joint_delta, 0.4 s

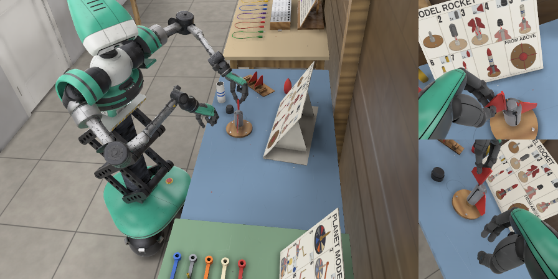R joints 63 21 -60 109 47 -77 20, 461 79 147, 0 1 -100, 61 79 1, 23, tips 15 28 124, 24 66 126, 6 66 126, -10 40 66, -22 39 59. L joints 69 87 -73 123 51 -42 81, 511 292 142, 18 -38 -91, -94 -34 -4, 0, tips 14 -39 124, 23 -53 125, 6 -53 125, -10 -43 56, -22 -42 51. Torso joints 211. Base. Camera 1194 -962 1193, -43 61 -67, 86 50 -10

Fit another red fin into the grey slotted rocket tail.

Rt500500500i500500500m500500500r500500500l501500499 L495497497497490505506500t500491497i499503499m500505498r500501500l500500500 B500500500
